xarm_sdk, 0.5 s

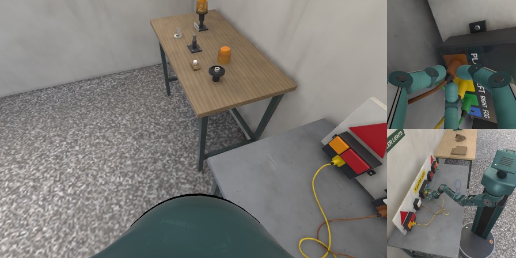R 99 -665 64, 25 -87 -43, -58 -49 65, 18, tips 0 -17 152, 15 9 152, -15 9 152. Base. Camera 103 4 700, 58 3 -81, 5 -100 0
arm.set_servo_cartesian([99.1, -665.4, 64.1, 123.6, -38.9, -6.7])
arm.set_gripper_position(103)
arm.move_thumb(0.0, -17.4, 152.5)
arm.move_index(14.8, 8.6, 152.4)
arm.move_middle(-15.0, 8.7, 152.3)
base.move(0.0, 0.0, 0.0)

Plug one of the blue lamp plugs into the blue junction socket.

arm.set_servo_cartesian([92.3, -650.2, 81.1, 123.5, -38.9, -6.6])
arm.set_gripper_position(80)
arm.move_thumb(0.0, -15.4, 151.5)
arm.move_index(13.1, 7.1, 151.4)
arm.move_middle(-13.2, 7.6, 151.3)
base.move(0.1, 0.0, 0.0)
